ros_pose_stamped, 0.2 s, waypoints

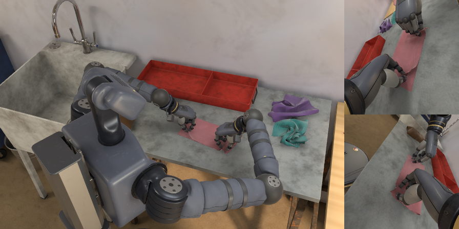R 514 -18 16, 1 -1 -100, -34 94 -2, 7, tips 15 31 124, 15 64 125, 6 43 73, -10 41 65, -22 40 58. L 468 161 17, 0 0 -100, -89 46 0, 0, tips 16 -39 124, 17 -55 125, 7 -44 64, -10 -41 57, -21 -41 52. Base. Camera -229 -694 1141, 43 59 -68, 77 -63 -6
right_pose: {position: {x: 0.5144, y: -0.0176, z: 0.0157}, orientation: {x: -0.170, y: 0.985, z: -0.008, w: 0.002}}
right_gripper: {position: 0.0072}
right_thumb: {thumb_x: 0.0153, thumb_y: 0.0313, thumb_z: 0.1238}
right_index: {index_x: 0.0153, index_y: 0.0635, index_z: 0.1247}
right_middle: {middle_x: 0.0063, middle_y: 0.0434, middle_z: 0.0726}
right_ring: {ring_x: -0.0096, ring_y: 0.0406, ring_z: 0.0651}
right_little: {little_x: -0.0217, little_y: 0.0396, little_z: 0.0582}
left_pose: {position: {x: 0.4682, y: 0.1608, z: 0.0169}, orientation: {x: -0.522, y: 0.853, z: 0.002, w: 0.001}}
left_gripper: {position: 0.0000}
left_thumb: {thumb_x: 0.0156, thumb_y: -0.0393, thumb_z: 0.1237}
left_index: {index_x: 0.0167, index_y: -0.0554, index_z: 0.1248}
left_middle: {middle_x: 0.0066, middle_y: -0.0441, middle_z: 0.0639}
left_ring: {ring_x: -0.0095, ring_y: -0.0411, ring_z: 0.0571}
left_little: {little_x: -0.0214, little_y: -0.0409, little_z: 0.0518}
base: {forward: 0.0000, left: 0.0000, turn_left: 0.000}

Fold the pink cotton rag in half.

right_pose: {position: {x: 0.5147, y: -0.0180, z: 0.0141}, orientation: {x: -0.170, y: 0.985, z: -0.008, w: 0.001}}
right_gripper: {position: 0.0084}
right_thumb: {thumb_x: 0.0155, thumb_y: 0.0306, thumb_z: 0.1237}
right_index: {index_x: 0.0158, index_y: 0.0634, index_z: 0.1246}
right_middle: {middle_x: 0.0061, middle_y: 0.0440, middle_z: 0.0722}
right_ring: {ring_x: -0.0096, ring_y: 0.0406, ring_z: 0.0648}
right_little: {little_x: -0.0214, little_y: 0.0396, little_z: 0.0578}
left_pose: {position: {x: 0.4678, y: 0.1616, z: 0.0148}, orientation: {x: -0.522, y: 0.853, z: -0.002, w: 0.001}}
left_thumb: {thumb_x: 0.0155, thumb_y: -0.0481, thumb_z: 0.1205}
left_index: {index_x: 0.0177, index_y: -0.0473, index_z: 0.1217}
left_middle: {middle_x: 0.0065, middle_y: -0.0451, middle_z: 0.0626}
left_ring: {ring_x: -0.0105, ring_y: -0.0420, ring_z: 0.0564}
left_little: {little_x: -0.0213, little_y: -0.0415, little_z: 0.0513}
